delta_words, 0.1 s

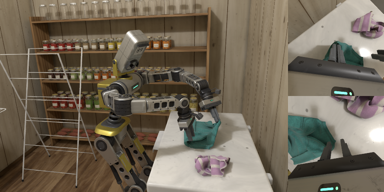R 221 595 1167, 26 96 8, -46 20 -87, 30. L 378 545 1257, 30 81 -51, -90 8 -42, 2. Base. Camera 1535, -1 30 95, 100 4 0

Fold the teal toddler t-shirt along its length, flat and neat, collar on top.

R right 5 down 2 away 7 tipnear 1 ccw 3 tipright 1 L right 2 down 2 near 1 tipnear 1 ccw 1 tipleft 1 close 2 B500500500
